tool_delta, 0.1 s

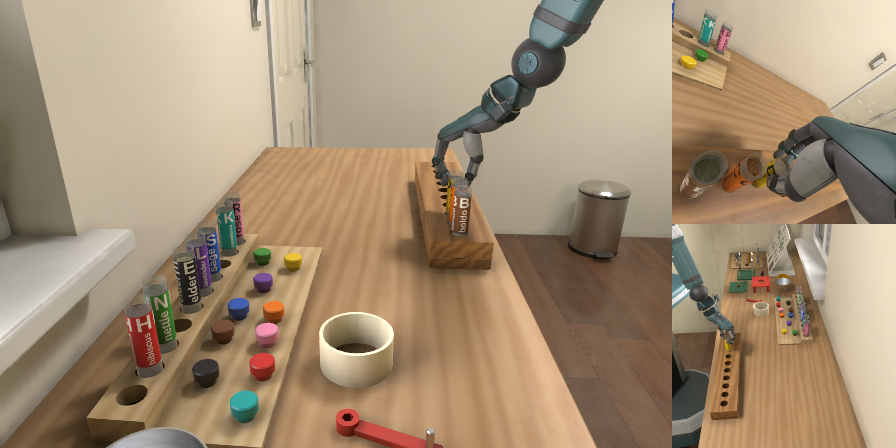R 212 279 858, 0 100 0, -72 0 70, 21, tips 15 29 124, 25 65 125, 6 65 125. Base. Camera 394, -1 39 92, 100 1 0

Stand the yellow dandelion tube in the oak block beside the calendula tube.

R500500499500500500508t500496500i500505500m500505500 B500500500
